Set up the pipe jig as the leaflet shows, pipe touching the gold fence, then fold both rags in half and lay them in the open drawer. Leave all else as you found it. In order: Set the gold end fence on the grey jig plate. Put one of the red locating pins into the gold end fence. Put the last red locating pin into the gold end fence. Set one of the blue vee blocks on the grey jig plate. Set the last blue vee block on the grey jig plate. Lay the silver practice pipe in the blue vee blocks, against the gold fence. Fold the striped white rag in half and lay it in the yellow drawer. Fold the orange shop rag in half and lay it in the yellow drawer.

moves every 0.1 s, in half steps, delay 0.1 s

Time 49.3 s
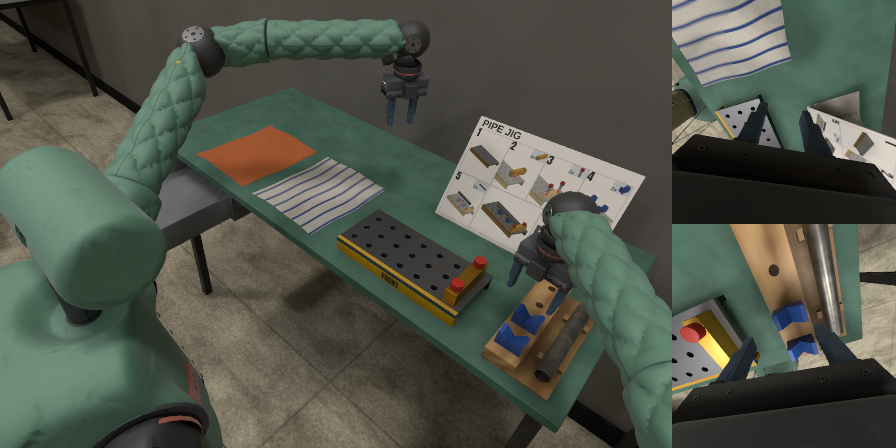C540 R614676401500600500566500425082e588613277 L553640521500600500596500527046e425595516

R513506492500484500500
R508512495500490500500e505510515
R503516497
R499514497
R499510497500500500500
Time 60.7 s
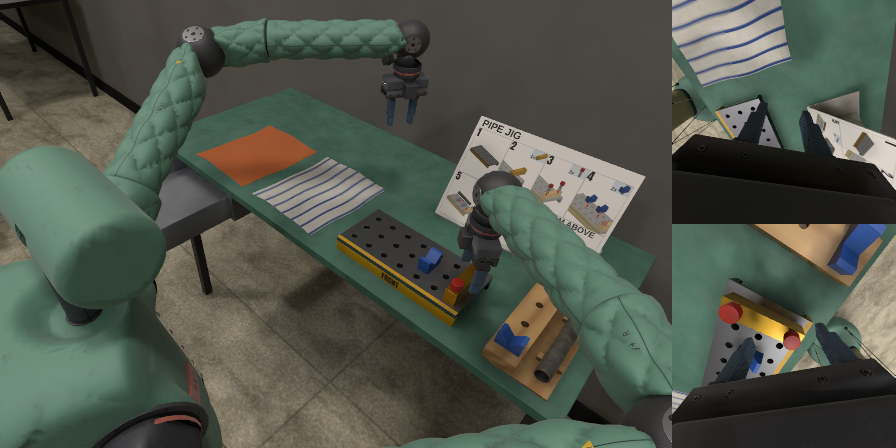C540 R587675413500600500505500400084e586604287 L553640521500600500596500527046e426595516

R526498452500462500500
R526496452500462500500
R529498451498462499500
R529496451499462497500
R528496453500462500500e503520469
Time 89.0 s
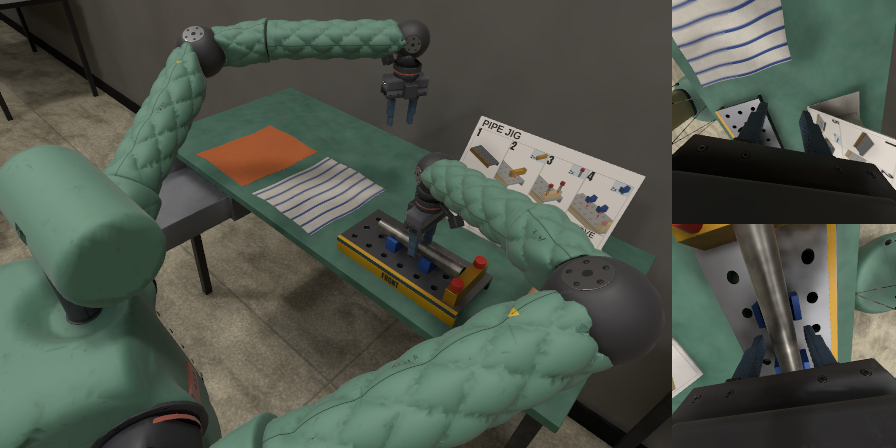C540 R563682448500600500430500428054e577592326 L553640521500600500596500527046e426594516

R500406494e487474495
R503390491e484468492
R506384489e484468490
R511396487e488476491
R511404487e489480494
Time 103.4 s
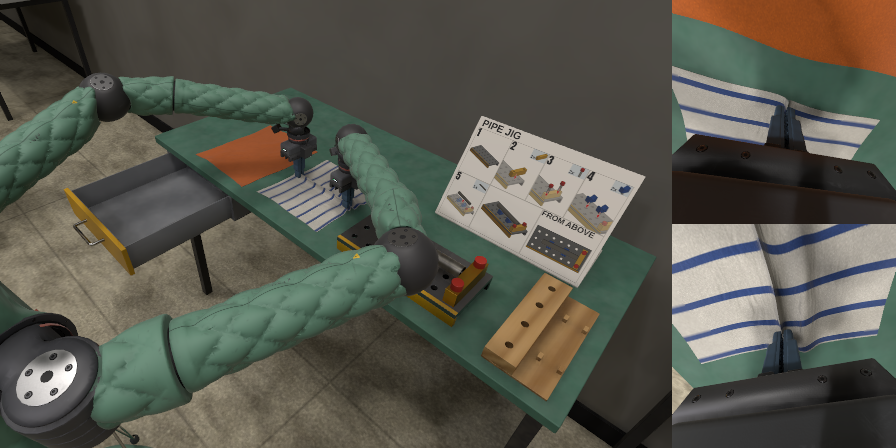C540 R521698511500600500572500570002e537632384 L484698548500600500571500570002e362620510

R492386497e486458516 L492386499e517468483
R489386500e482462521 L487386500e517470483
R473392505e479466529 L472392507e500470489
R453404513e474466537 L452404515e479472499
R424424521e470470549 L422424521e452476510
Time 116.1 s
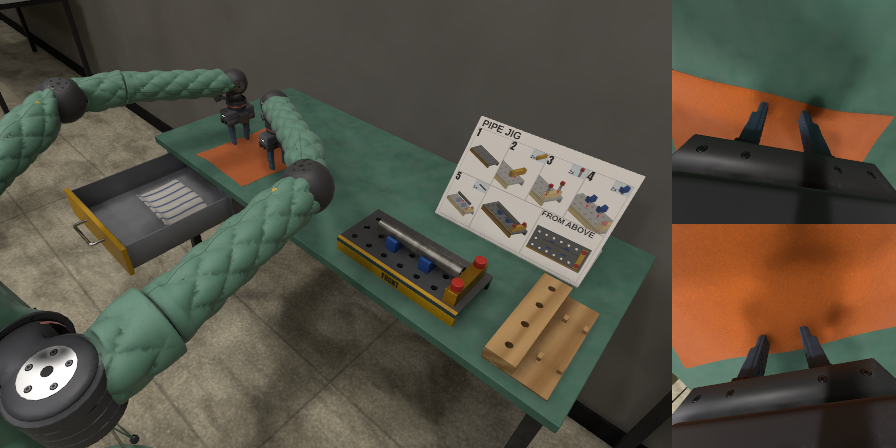C540 R465704564500600501571499570044e493637440 L427704602500600501571500570044e328632522

R499506497500500500490 L500504494500500500490
R499506497500500500490 L499504496500500500490
R499504497500500500490 L499504496498498499490
R499504497500500500490 L501504496498498499490
R503504499500500500490 L501504496500500500490
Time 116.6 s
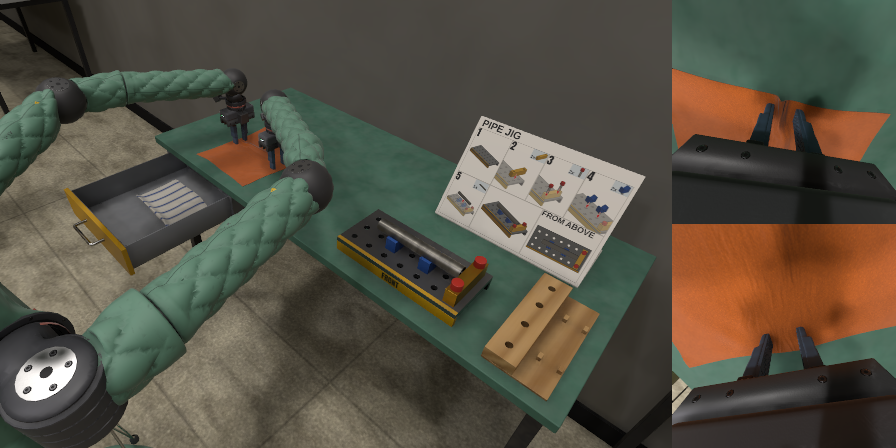C540 R464704564500600500571500570026e493637440 L427704602500600500571500571019e328632522

R503504499500500500490 L501504496500500500490
R501504496502500501490 L499504497500500500491
R501504496502500501490 L501504498500500500492
R501504496500500500490 L501504498500500500495
R503504499500500500492
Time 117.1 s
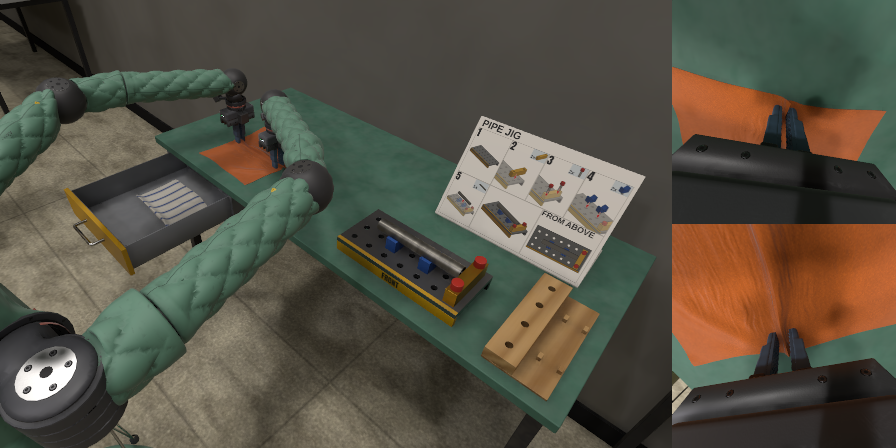C540 R464704564500600500571500570016e493637440 L427704602500600500571500571004e328632522

R503504499500500500492 L501504498
R501504498500500500495
R501504496
hold
L501502498
hold
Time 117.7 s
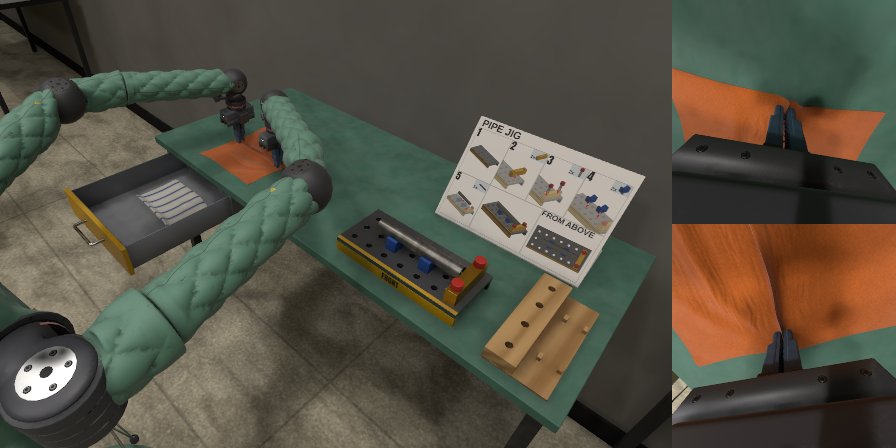C540 R465704564500600500571500571002e493637440 L427704602500600500571500571004e328632522

hold
hold
L501504498
hold
hold
L501502498
hold
L501504498
hold
hold
hold
L501502498
hold
L501504498
hold
hold
hold
R501506496
L501502498
R501504496
L501504498
hold
hold
hold
hold
hold
hold
R501506496 L501502498
hold
R501504496 L501504498
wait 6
R501488496 L501486498
R501466496 L501464498
R501432496 L501430496500500500495
R500404494e480470510 L500404494e532474488
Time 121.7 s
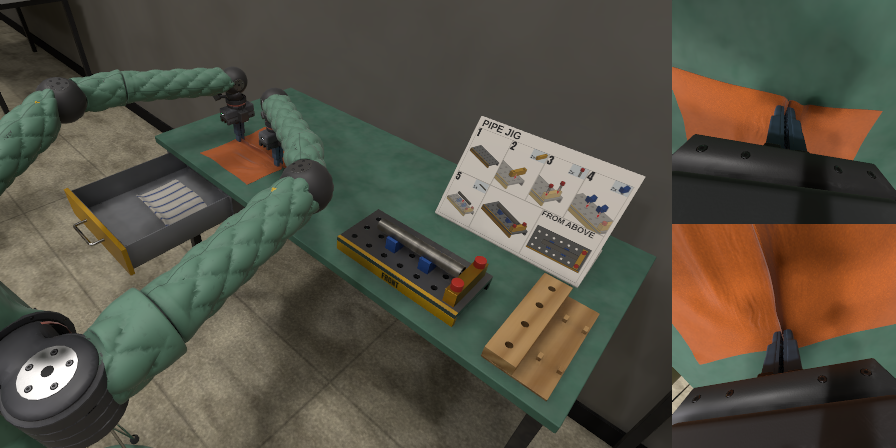C540 R465700565500600500571500570002e493635439 L427700603500600500571500571003e328629522

R498388493e474460508 L498386493
R495386492e470464512 L495384492
R480394484e473466509 L480394484
R463402474500500500500e480462501 L465402473
R441428457 L441426457
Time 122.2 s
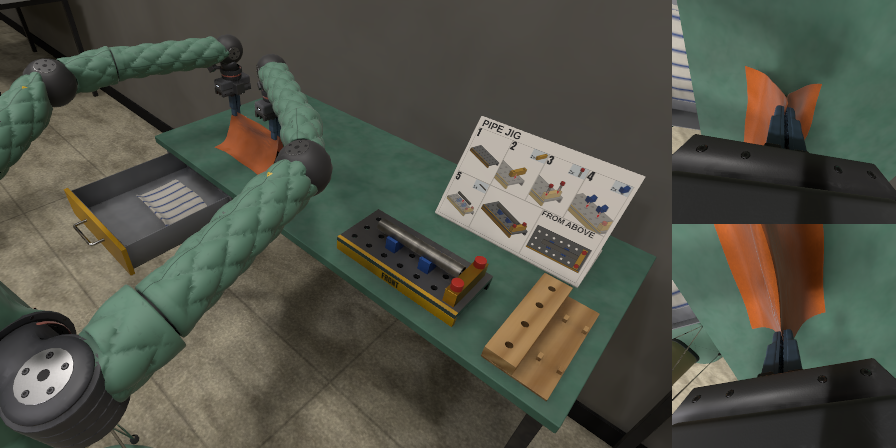C540 R461670561500600500571500571002e491620437 L423670599500600500571500571002e322615519

R425452443 L422450444
R413478434 L411476436
R411496434e506498496 L409494433e401500498
R411506436e501498498 L411506436e405502493
R412506436499498502500e497500501 L411508436e406506489
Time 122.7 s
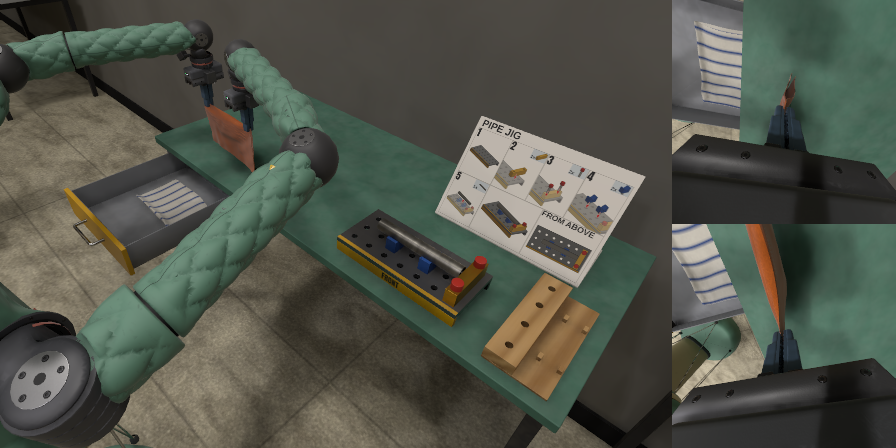C540 R441665548501600501571499571002e496613432 L403664586500600501571499571002e292609517

R409506433e496502505 L408508432e404510484
R409504433e490502509 L406506432
R409506433e488502510 L408504432
R409506433e484502514 L408506432499498502500
R411504434e481502517 L411506436
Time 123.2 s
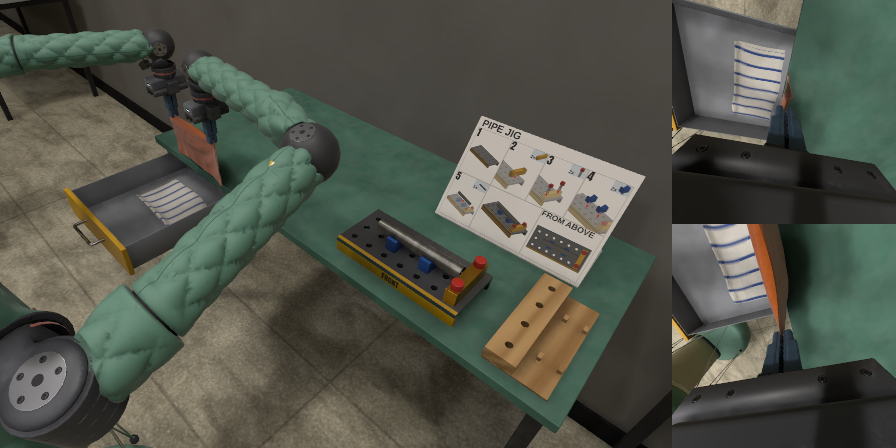C540 R417667531500600501570499571002e495610431 L379666569500600501571499571002e262610510

R411504434e479502518 L409506435
R409506433e474500520 L408506432
R409506435e468498523 L408506432
R411504436e466498524 L407506434
R411506434500498500500e463498525 L407506434
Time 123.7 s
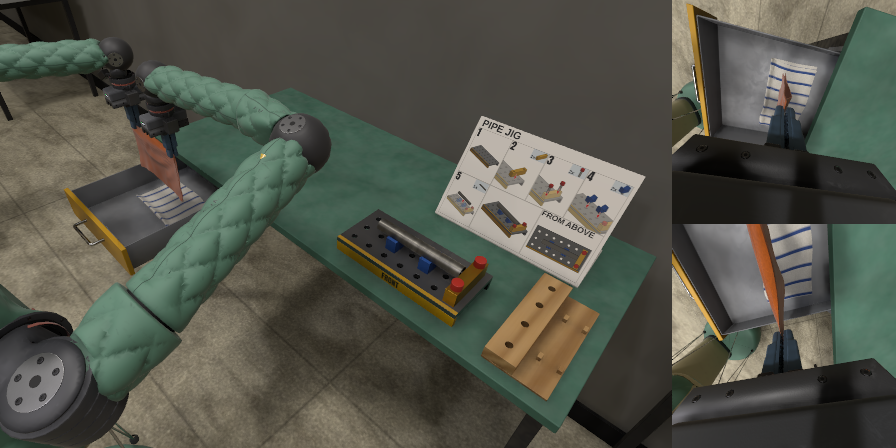C540 R390669513500600501570500571002e489607434 L352668550500600501570499571002e236617499

R411508434e460500528 L411508434
R413512434e458498527 L413512434
R426520441 L424520440
R442528449 L440528448
R454536456 L454538456
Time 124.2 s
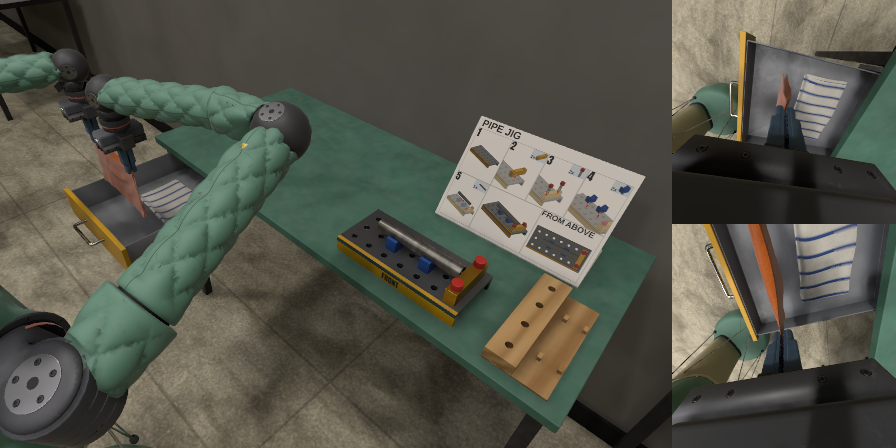C540 R369674498501600501570499572002e481605439 L331673535500600501570500571002e216629486

R462544458 L459544460
R467544462e477522523 L464546464
R468542465e477520522 L468542465
R476534472e481518518 L476532472500498500500
R484526479 L482524479
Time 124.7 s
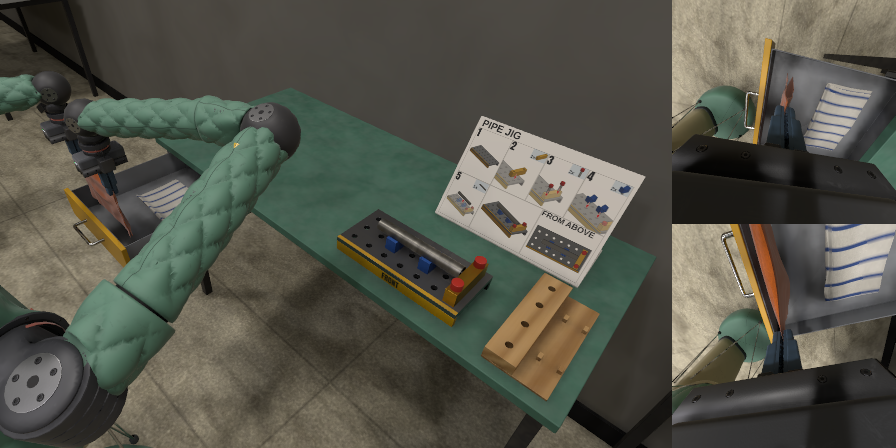C540 R360685489500600501570499572002e476608443 L322685527500600500570500572002e206639478

R492514487 L490514486
R497506490 L496506492
hold
hold
R499496497
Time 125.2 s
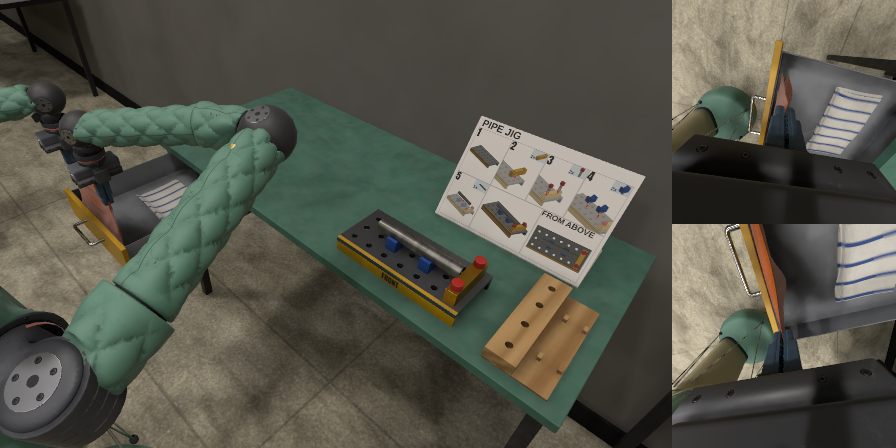C540 R359688487500600501570500572002e475609444 L320687525500600500570500572002e205641477

hold
hold
hold
hold
L503498499
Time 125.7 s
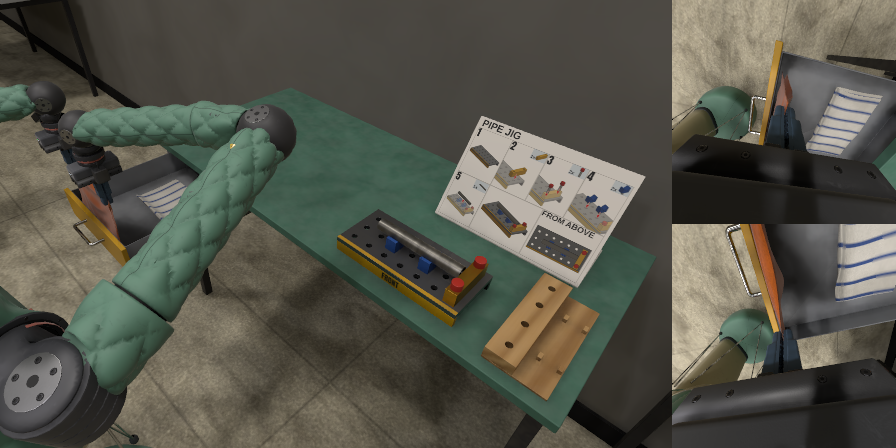C540 R359688487500600501570500572002e475609444 L320687525500600500570500572002e205641476

hold
hold
hold
hold
hold
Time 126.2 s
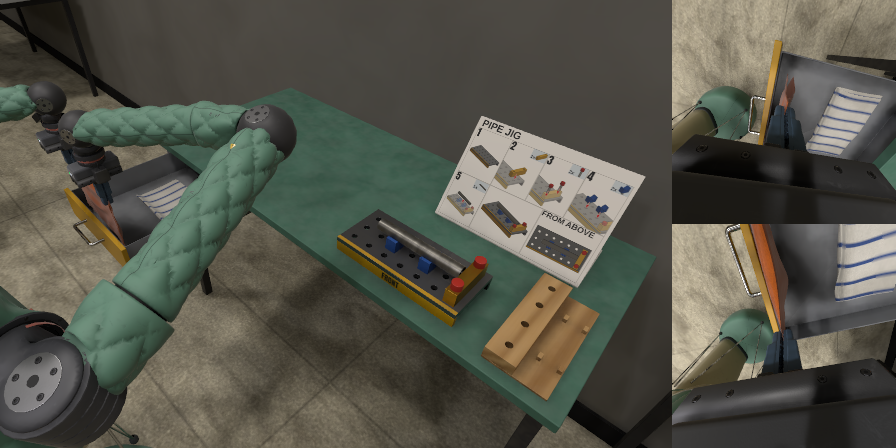C540 R359688487500600500570500572002e475609444 L321688525500600500570500572002e205640477

hold
hold
hold
hold
hold
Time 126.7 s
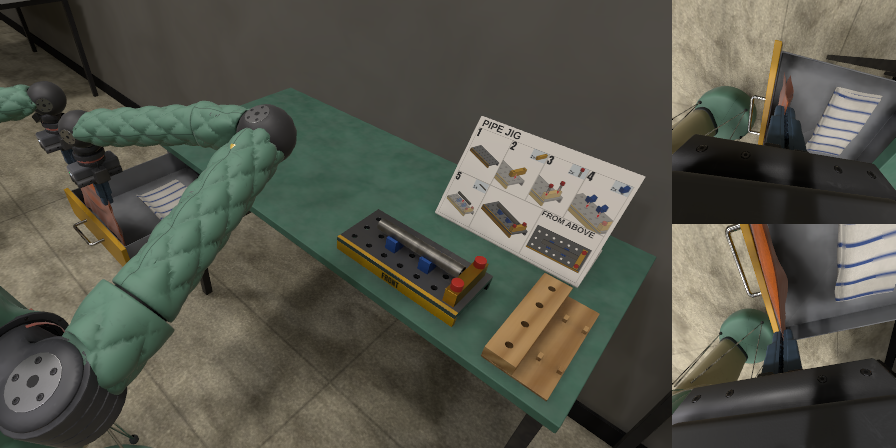C540 R359688487500600501570500572002e475609444 L321688525500600500570500572002e205640477

hold
hold
hold
hold
hold
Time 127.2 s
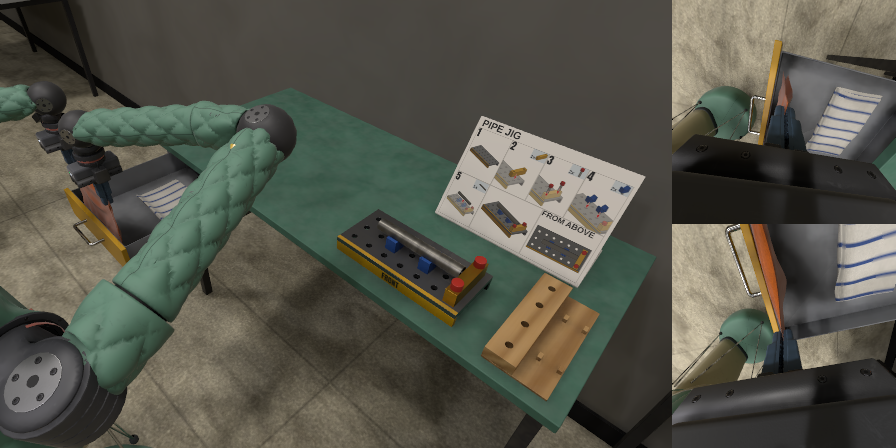C540 R359688487500600501570500572002e475609444 L321688525500600500570500572002e205640477

hold
hold
hold
hold
hold
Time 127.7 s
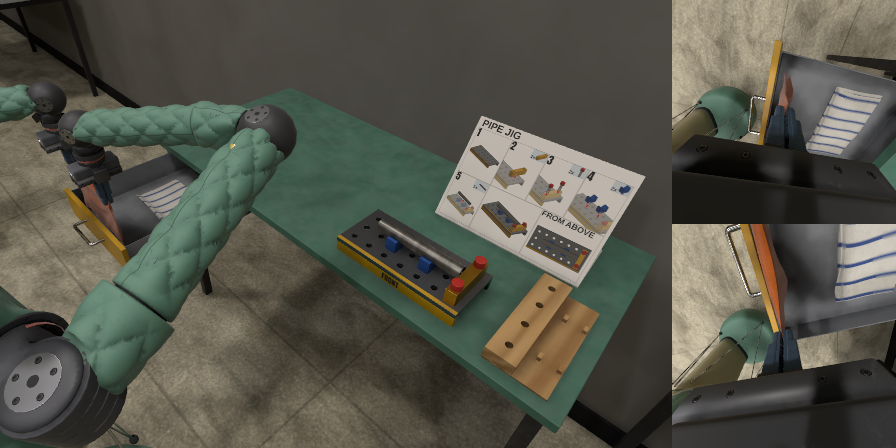C540 R359688487500600501570500572002e475609444 L321688525500600500570500572002e205640477

hold
hold
hold
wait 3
R499514496 L498512495
R498532495 L498530495
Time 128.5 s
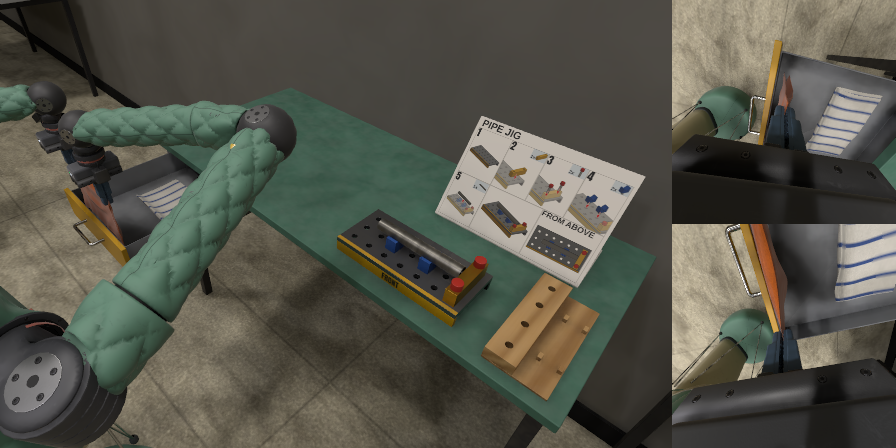C540 R359690487500600500570500572002e475610444 L320690525500600500570500572002e205641477

R503550499497500501500 L503550499497500501500
R510558508494500504500e508552513 L510558508494500504500
R525558520493500508500e518560509 L524556522493500508500
R536550530491500512500e526562503 L535548532491500512500
R540548536490500511500 L541546534490500511500
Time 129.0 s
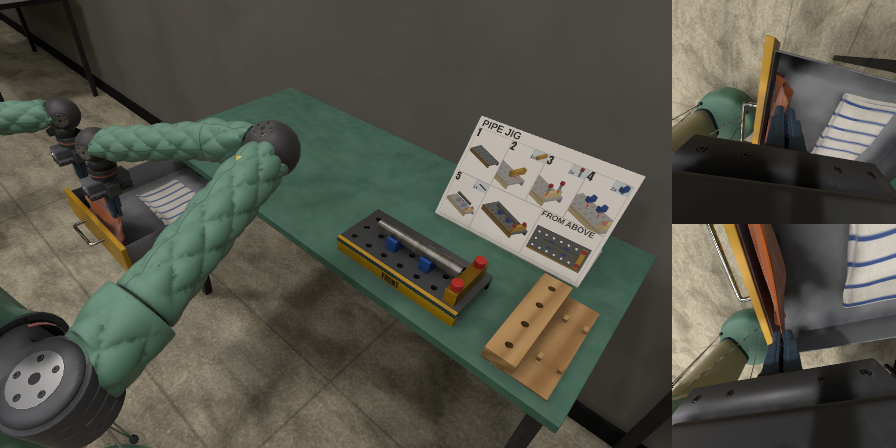C540 R363703491495600495569507572002e479621445 L325703529495600495569508572002e212639484

R541550538490500509500 L540548536490500509500e569470561
R539550540491500507500 L539550538493500508500
R539548538493500508500 L539548540493500508500
R539550538492500510500 L539550538493502508500
R541552538490500509500e515564499 L541550538490502509500
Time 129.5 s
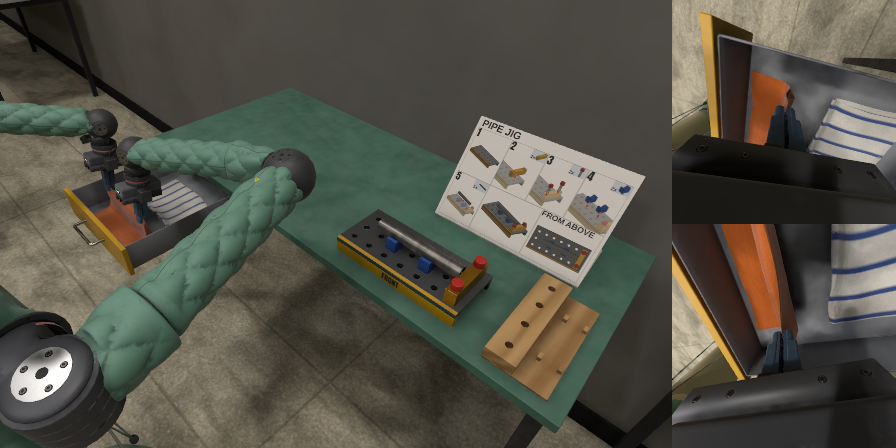C540 R374719503486598485568520570002e486637445 L336719541485598485569521570002e229634498

R541552538490500509500e508558501 L541550538490500509500
R539548538493500508500 L539548538493500508500
R535544534493500508500 L533542531495500507500
R527532525495500507500 L527532525495500507500e567506537
R518520515497500503500 L518520515e552504527
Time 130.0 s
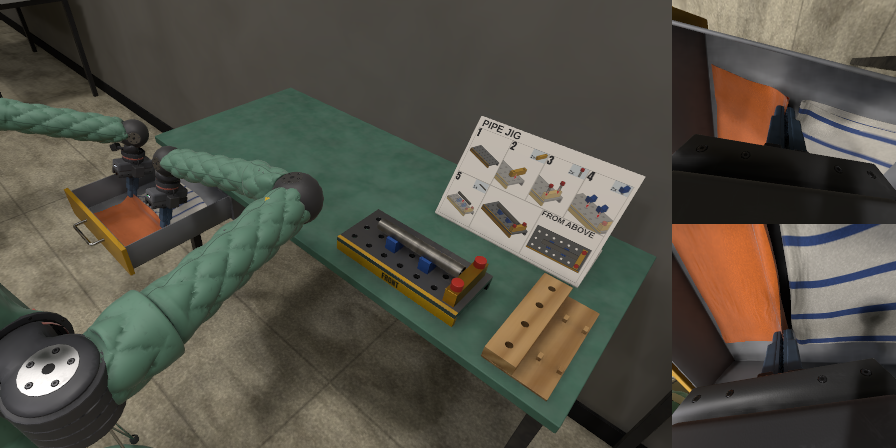C540 R383731512479595479566530569002e489650444 L345731550478595478566530568002e248634510

R510508508499500502517 L510508508497500501517
hold
hold
hold
hold
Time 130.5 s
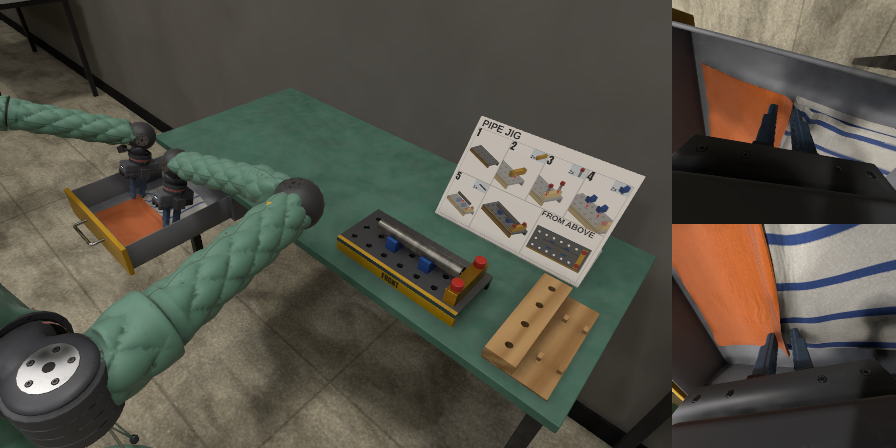C540 R384732513478595478566531568019e489651444 L346731551478595478567531568019e250635511

hold
R504482501 L506482502
R507464505501500498511 L509462505502500501512
R509436505503500497500 L509436505505500498500
R507416505506500494534e493454502 L508416503506500494535e496478494
R506400502510500489500e491432501 L504400499510500489500e482472485
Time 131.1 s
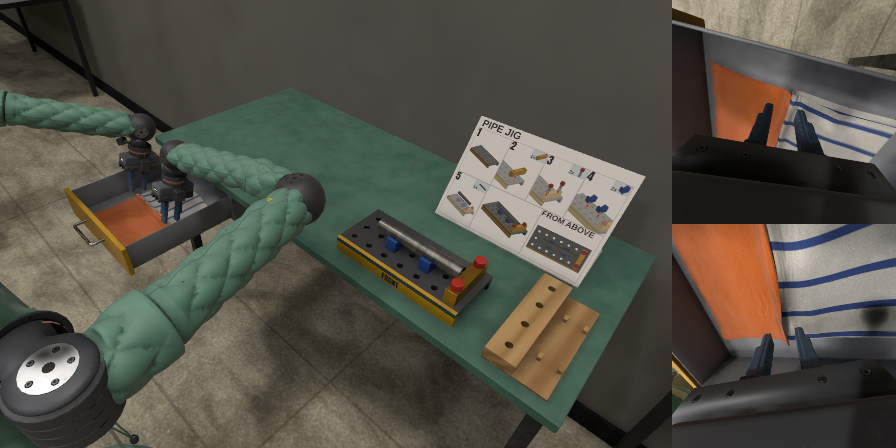C540 R386720515481596480567528569051e490644443 L347720552480596480567528569052e248631509

R501394498514500486525e487424500 L503394499514500486525e471474479
R499392497516500486500e484424496 L499392497516500486500e467482480
R499394497516500486520e482426496 L501394498516500486519e471482479
R501404498514500486500e482434496 L503404497514500486500e475484480
R501414498511500487509e480444497 L501416496513500488510e480488484
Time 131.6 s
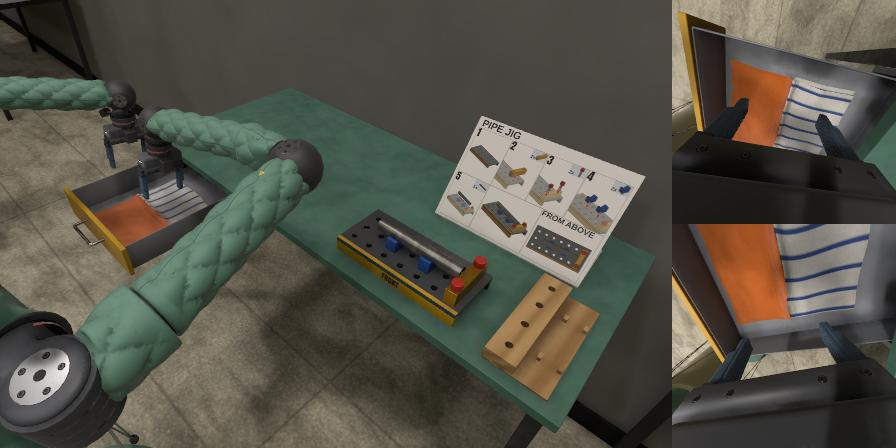C540 R385694515493600493569510572094e488622440 L348694552493600493570510571094e238624502

R503430499510500491500e484456498 L501430498510500491500e487492489
R501448498507500492505 L501446498506500494504e497496497
R501462498506500496500 L501462498504500495500e502498501
R501472498503500497500 L501472498503500497500e502496501
R503482497 L501480496503500499500
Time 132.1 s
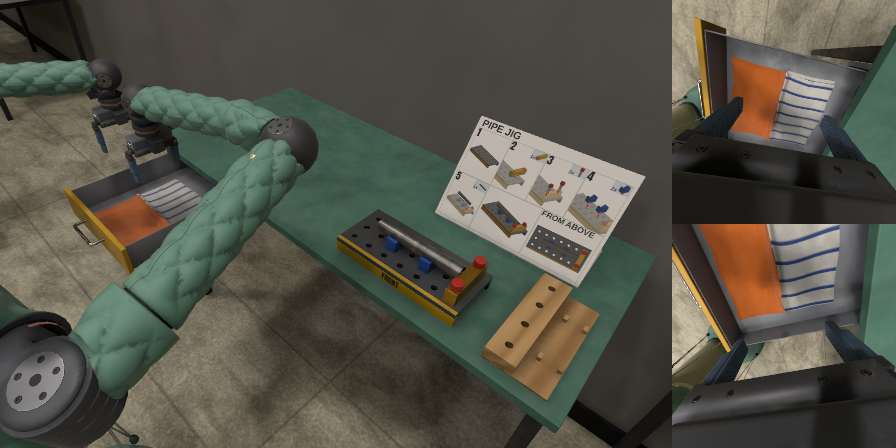C540 R385681515499600500570501572108e486611438 L348681553499600499570501572108e234622499

R501488496501500498500 L501488496503500499500
hold
L499496496
hold
hold
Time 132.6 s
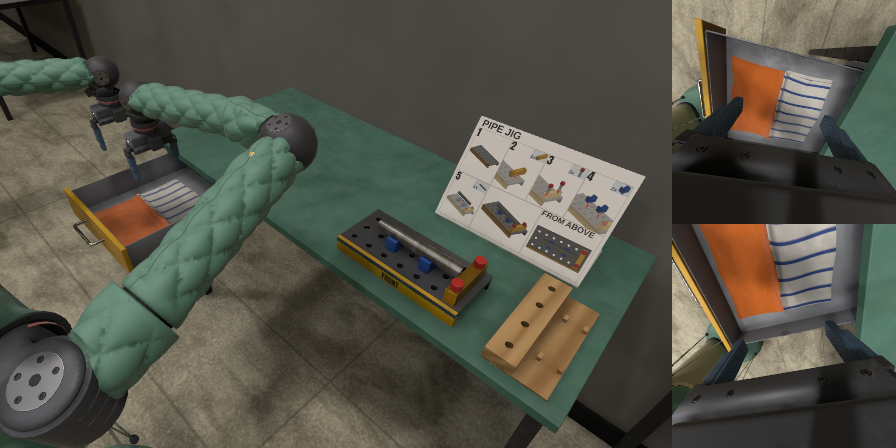C540 R385680515500600500570500572108e485611438 L348680552500600500570500572108e233622498

hold
L501496498
hold
hold
hold
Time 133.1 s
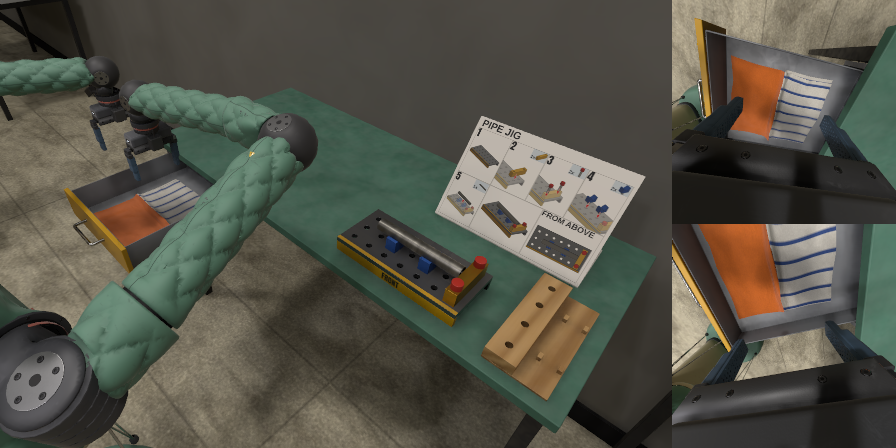C540 R385680515500600500570500572108e485611438 L348680552500600500570500572108e233622498

hold
hold
hold
hold
hold
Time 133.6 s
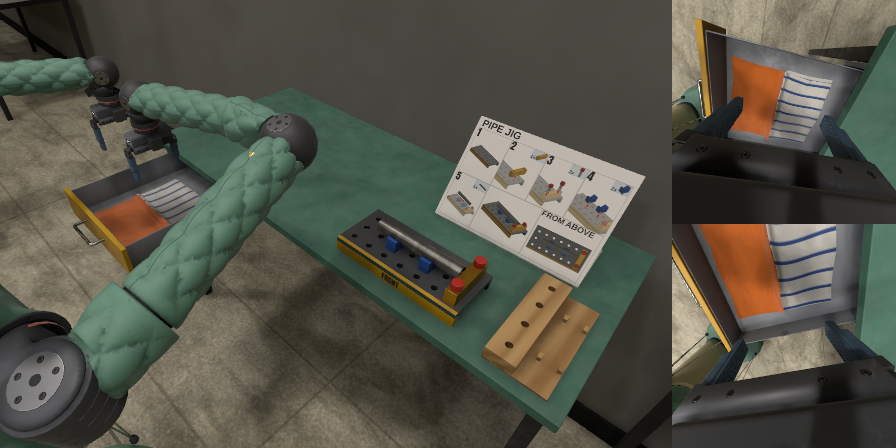C540 R385680515500600500570500572108e485611438 L348680552500600500570500572108e233622498

done
